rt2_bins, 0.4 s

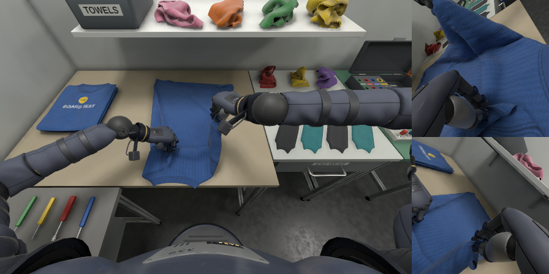R 491 -37 198, 24 17 -96, 79 54 29, 0, tips 14 42 125, 23 54 127, 3 50 125, -13 47 122, -28 49 109. L 463 144 32, 4 -9 -100, -36 93 -10, 0, tips 14 -38 125, 22 -51 126, 3 -53 126, -13 -47 122, -28 -49 109. Base. Head 0 54. Camera 123 0 596, 58 0 -81, 0 -100 0

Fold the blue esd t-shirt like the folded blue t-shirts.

0 128 128 128 128 128 128 255 128 128 128 128 128 128 128 128 128 128 128 128 128 128 128 128 128 131 128 128 128 162 125 167 139 129 97 134 128 106 131 128 113 128 129 112 128 128 128 128 128 128
